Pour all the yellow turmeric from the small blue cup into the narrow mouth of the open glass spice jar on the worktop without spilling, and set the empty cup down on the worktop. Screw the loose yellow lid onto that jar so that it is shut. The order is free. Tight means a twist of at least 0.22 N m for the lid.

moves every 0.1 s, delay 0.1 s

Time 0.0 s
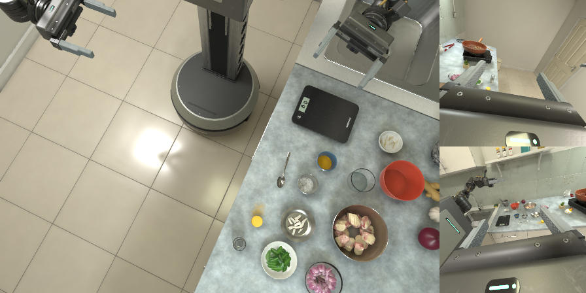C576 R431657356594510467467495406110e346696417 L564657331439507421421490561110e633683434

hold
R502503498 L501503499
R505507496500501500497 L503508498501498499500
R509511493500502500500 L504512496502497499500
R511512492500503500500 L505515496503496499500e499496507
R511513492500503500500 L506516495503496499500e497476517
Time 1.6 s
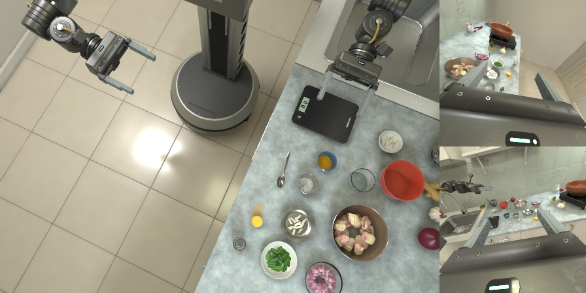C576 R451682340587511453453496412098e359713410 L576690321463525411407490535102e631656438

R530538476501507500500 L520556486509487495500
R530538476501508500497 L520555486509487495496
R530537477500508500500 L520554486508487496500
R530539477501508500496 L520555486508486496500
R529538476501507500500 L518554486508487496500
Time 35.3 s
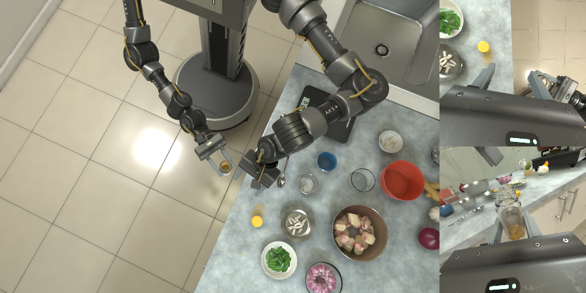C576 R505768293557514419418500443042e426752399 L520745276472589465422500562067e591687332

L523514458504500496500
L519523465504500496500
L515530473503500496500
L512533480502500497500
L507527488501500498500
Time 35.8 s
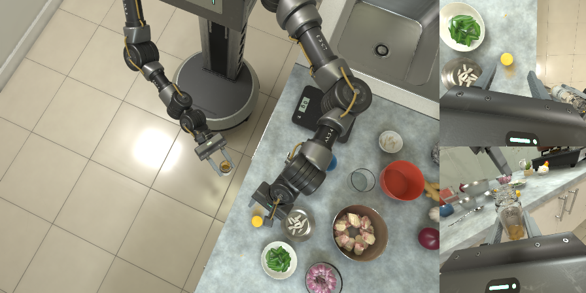C576 R505768293557514419418500443042e426752399 L530755257477593472423500563066e580688327

L504519493
L502509497
L501503499500499499500
hold
hold
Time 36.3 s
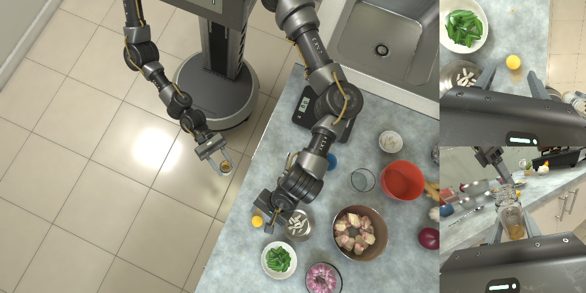C576 R505768293557514419418500443042e426752399 L532762254479594473422500563066e576692325

L498503500500500500497
L498507498500500500493
L496514496
L495519495500500500493
L494521494
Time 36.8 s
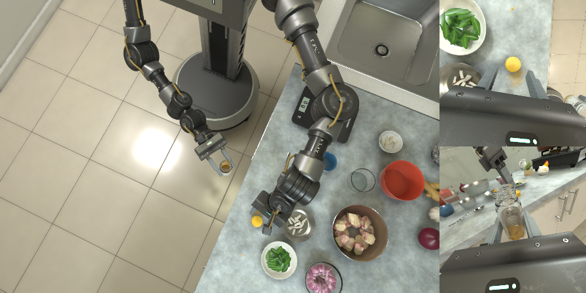C576 R505768293557514419418500443042e426752399 L531767253479594474422500563055e574693325

L495521494
L497516496
L498510498
L499504499
L500501500499500500497
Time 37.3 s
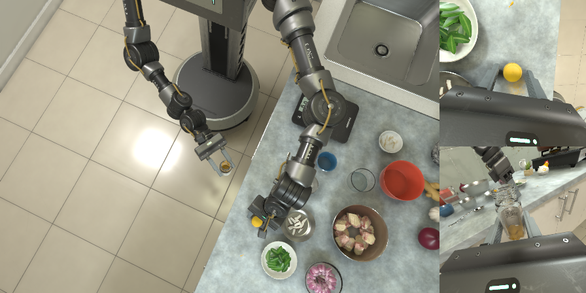C576 R505768293557514419418500443042e426752399 L529775250479594474422500563055e569698323

hold
hold
L500499500500500500492
hold
L499500500500500500492
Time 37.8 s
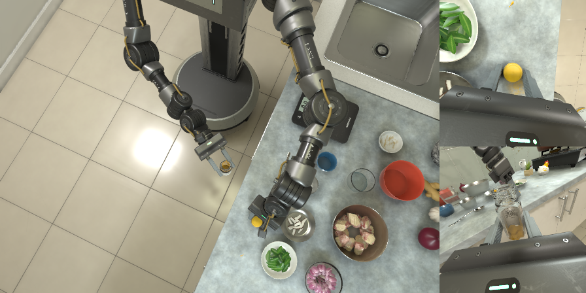C576 R505768293557514419418500443042e426752399 L529775250479594473422501563044e569698323

hold
L500500500500500500492
hold
L500500500500500500492
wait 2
L500493501
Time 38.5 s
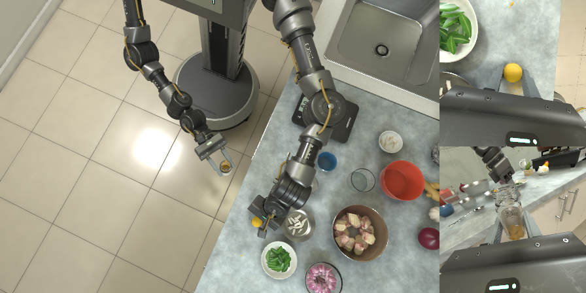C576 R505768293557514419418500443042e426752399 L529775250479594473422501563038e569698323

L500485501
L499473502500498500500
L497463505500496500500
L495453509500493500500
L493450514501491500500e508474502
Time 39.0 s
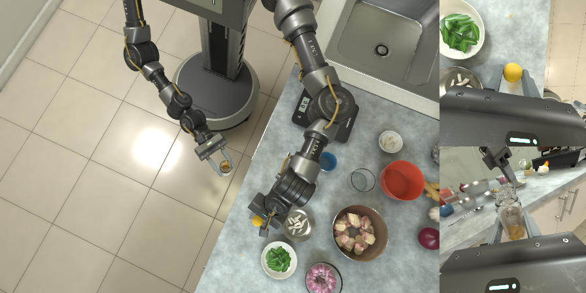C576 R505768293557514419418500443042e426752399 L528763251480594472420501560038e571693324

L489456521501489500500e509471504
L485465528501487500500e508469504
L482481537501486500500e509476505
L477490544501486500500e505478504
L475498548501487500500e498476502
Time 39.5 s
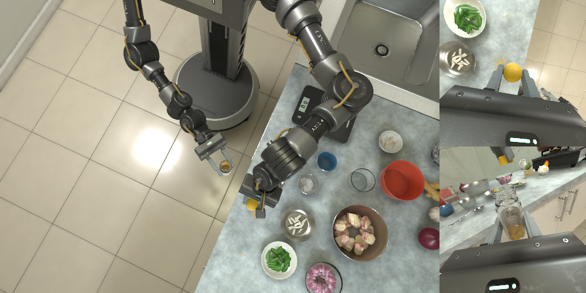C576 R505768293557514419418500443042e426752399 L521745266486594468408500540038e577679326

L474501551501487500500e491475500
L473502552501487500500e483473498
L473502551501487500500e474468497
L476502547501488500500e467468497
L479502542501489500500e466470498
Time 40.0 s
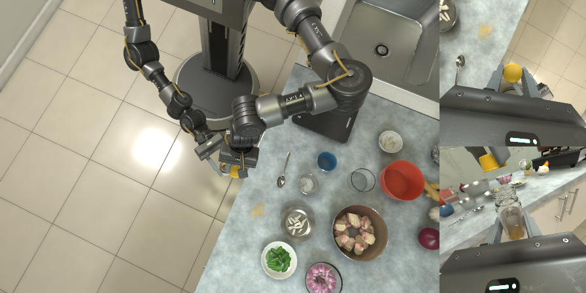C576 R505768293557514419418500443042e426752399 L508745291494594465402500518038e571666326

L485501531501492500500e471476500
L491501520501495500500e480486500
L495501510
hold
L500500500500500500500
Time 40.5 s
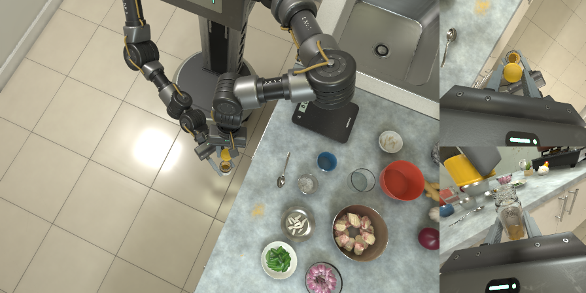C576 R505768293557514419418500443042e426751399 L503746303498594466400500507038e559656325

hold
L499500500
L499501494
L499503487
L499506483
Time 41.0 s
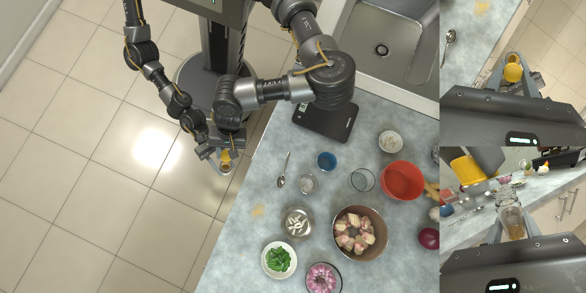C576 R505768293557514419418500443042e426751399 L503746301498594466400500507038e559656325

L499508483
L499508489
L500507496500499500500
L500505499500493500500
L500505499500487500500
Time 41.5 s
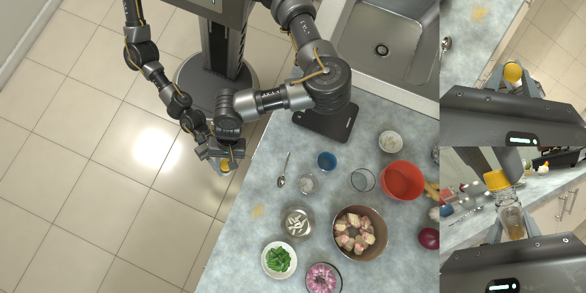C576 R505768293557514419418500443042e426751399 L502750295498594466400500505038e559660324

L500503499500484500500
L501502501500483500500
L502501502500483500500e485497499
L502501503500483500500e483492501
L500501503500483500500e480491501
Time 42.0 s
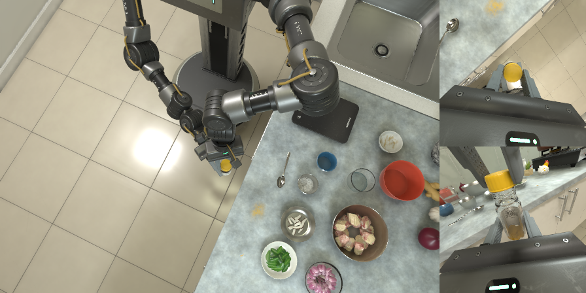C576 R505768293557514419418500443042e426752399 L503751295508594467403500477038e552660323

L498501503500483500500
L498501502500484500500
L498502501500484500500e483499500
L499501499500483500500e481494502
L499499499500484500500e482492503
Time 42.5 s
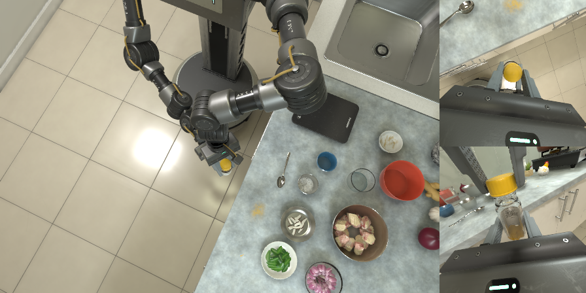C576 R505768293557514419418500443042e426752399 L503751296518594471414500448038e543657323

L500499500500490500500
L501501501
L502505501
L501506500
L500504500
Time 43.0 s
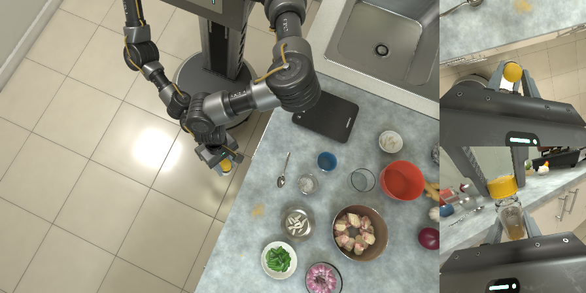C576 R505768293557514419418500443042e426752399 L503753296521594473421500438038e539656324

hold
hold
hold
L500500500500500500511
hold
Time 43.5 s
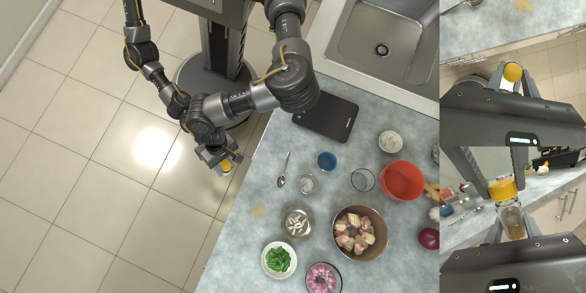C576 R505768293557514419418500443042e426752399 L503753296522594473421501438038e538656323

hold
hold
hold
L500500501504497504500
L500500501509493508500
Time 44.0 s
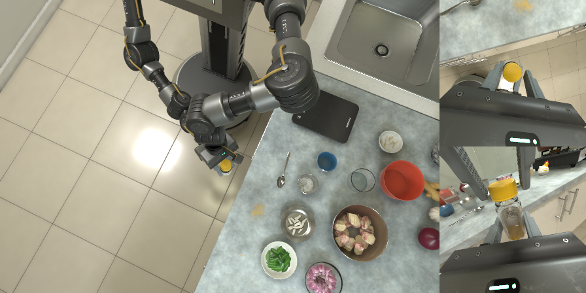C576 R505768293557514419418500443042e426752399 L503753296521594474421501438049e538656323

L500501501511491510500
L500501501511491511500
L499500501511490512500
L499500501511490511500
L499500501507477508500
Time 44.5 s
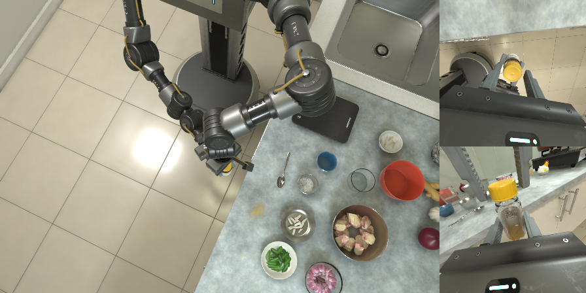C576 R505768293557514419418500443042e426752399 L503753296505600495433500426049e549660323

L499500500503461504500e508506499
L500500500500452501500
L499500501500450500500
L500500501500449500500e503507499
L500500500500449500500e501498501
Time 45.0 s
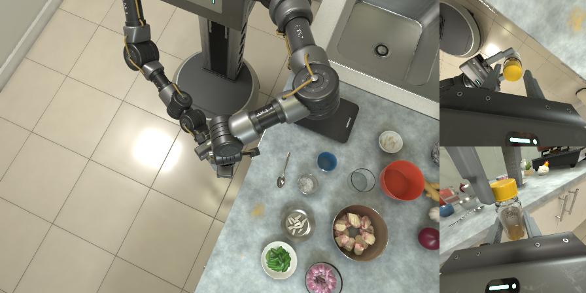C576 R505768293557514419418500443042e426752399 L502754296500600501501501400049e554664322

L500499500500449500500
L499499501500449500500e502501500
L500500501500448500500e500499500
L500500500500451500500
L500500500500466500500e500500500
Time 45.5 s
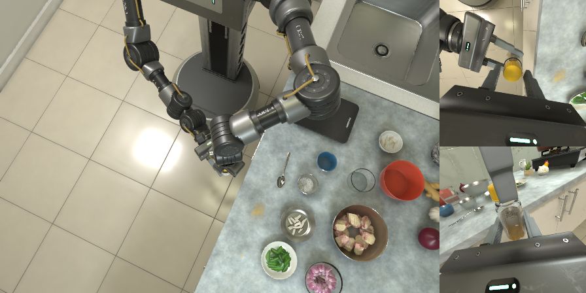C576 R505768293557514419418500443042e426752399 L502754296500600500581500441049e554664322

L500500500500485500500
hold
L499499501500500500496
L500500501
hold
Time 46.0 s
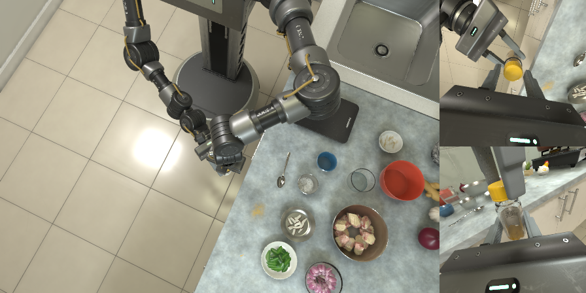C576 R505768293557514419418500443042e426752399 L502754296500600500592500460047e554664322

L500500500500500500496
hold
L500500501500500500496
L500500501
L500500500500500500496
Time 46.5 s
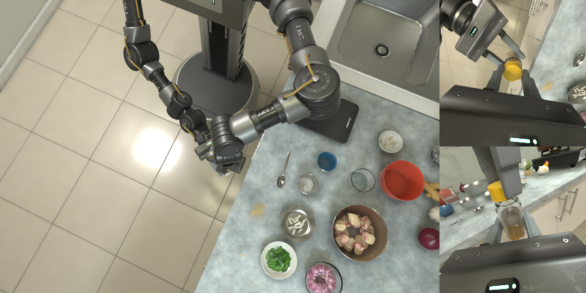C576 R505768293557514419418500443042e426752399 L502754296500600500592500460039e554664322

hold
L500500500500500500496
hold
hold
L500500501500512500500
L500501501500525500500
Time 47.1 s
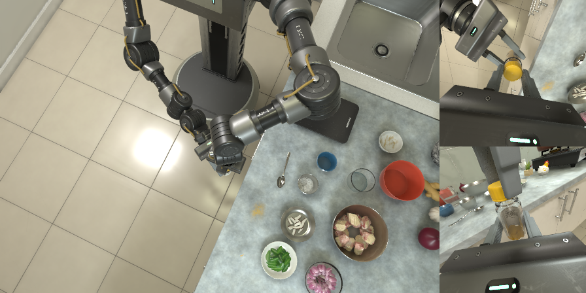C576 R505768293557514419418500443042e426752399 L502754296500600500592500460038e554664322

L500501501500538500500
L500501500500547500500e495493501
L500501500500551500500
L500500500500553500500
L500501501500553500500e495491502
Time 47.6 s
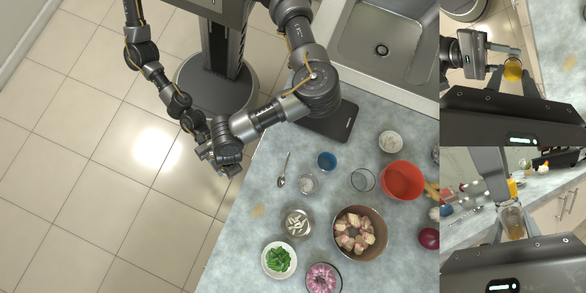C576 R505768293556515419418500443042e426752399 L502754296500600501545501410038e553662322

L500501500499553500500e498496501
L500501500499552500500
L500501500500552500500
L501501500500552500500e500503499
L500501500499553500500
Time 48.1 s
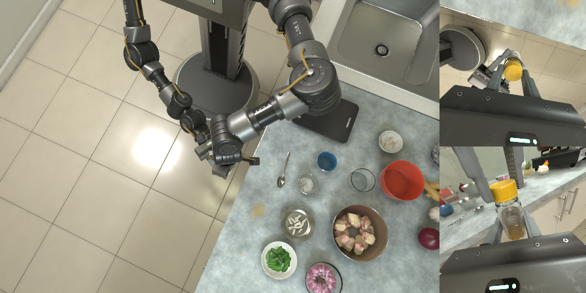C576 R505768293556515419418500443042e426752399 L502754296500600501452501412038e551659323

L500501500499552500500e501503499
L500501500499553500500
L500501499500553500500
L500501499500553500500e500504499
L500501499499552500500
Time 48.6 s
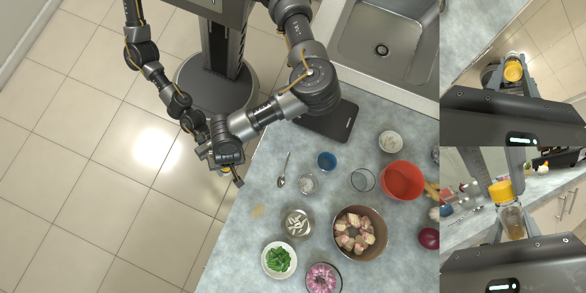C576 R505768293556515419418500443042e426751399 L502754297501600500401501489038e551659323

R500499501499500500500 L500501500499552501500
L500501500500553501500e502501500
L499501500500553500500
L499501499500552500500e501503499
L499501499500552500500
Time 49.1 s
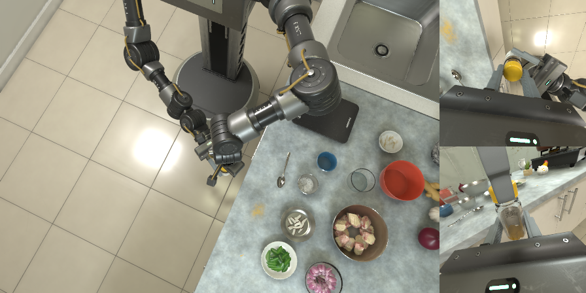C576 R504768293556515418418500443042e426752399 L503754296501600500434500575038e552659323

R501499501 L500501500500552501500e503502500
L500501500500553501500e504506499
L499501500500552501500
L499501500500552500500
L499501501500545500500e501501500
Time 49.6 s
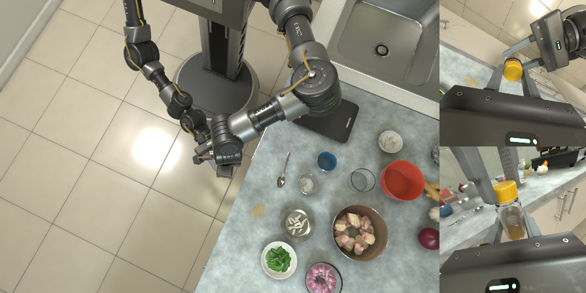C576 R504768293556515418417500444042e426752399 L503755296500600500522500598038e553660323

L499501501500534500500
L500501500500520500500
hold
hold
hold
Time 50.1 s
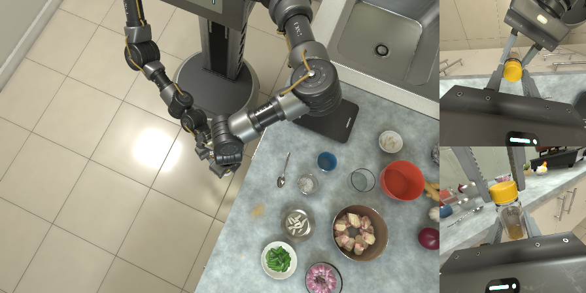C576 R505768293555514418417500444042e426752399 L503755296500600500566500576038e552660323

hold
hold
hold
hold
hold
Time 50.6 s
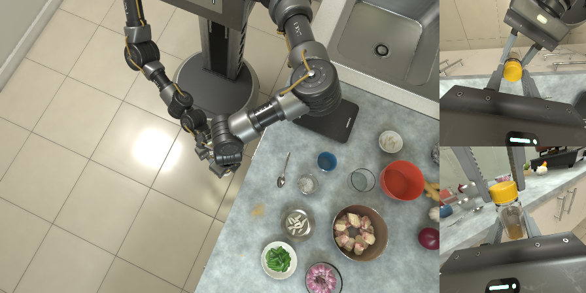C576 R504768293555514418417500444042e426752399 L502755296500600500566500575038e552660323

hold
hold
hold
hold
hold
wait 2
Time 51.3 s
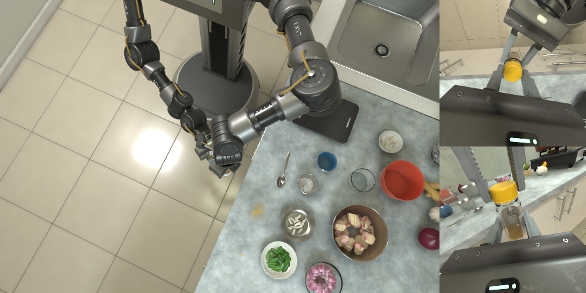C576 R504768293555514418417500444042e426752399 L502755296500600500566500575038e552660323

hold
hold
hold
hold
hold
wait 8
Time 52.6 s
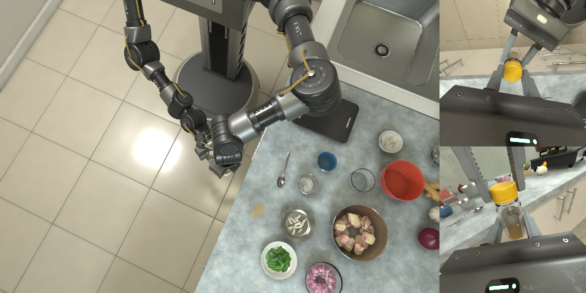C576 R504768293555514418417500444042e426752399 L502755296500600500566500575038e552660323

hold
hold
hold
L499501501500501500512
hold
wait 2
